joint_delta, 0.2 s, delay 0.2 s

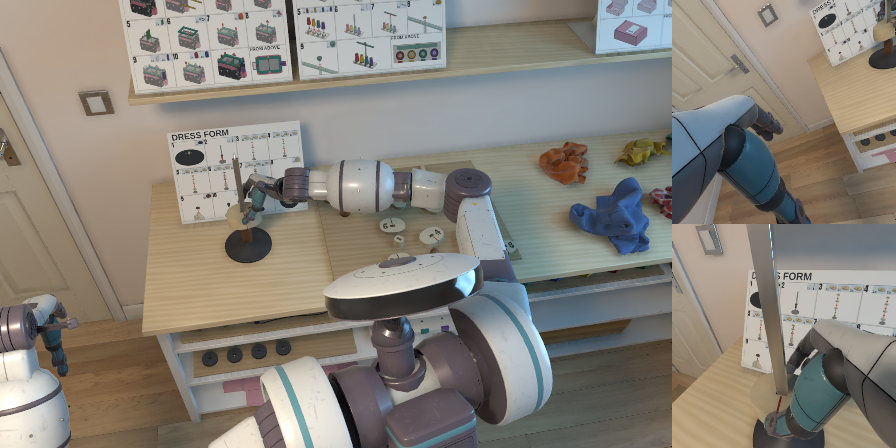R joints 113 29 -91 91 50 -46 96, 882 95 964, 8 57 -82, 99 -11 2, 42, tips 22 15 153, 21 98 154, 9 56 78. L joints 27 60 46 120 71 -103 7, 502 596 1106, 0 0 -100, -100 0 0, 119, tips 22 14 152, 30 -130 154, 6 -130 154. Torso joints 410. Base. Camera -305 301 2150, 63 -27 -73, -38 -92 1

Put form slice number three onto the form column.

R519530501524526496484503t500498500i500503500m500500500 L500500502502501498501500 B500500500
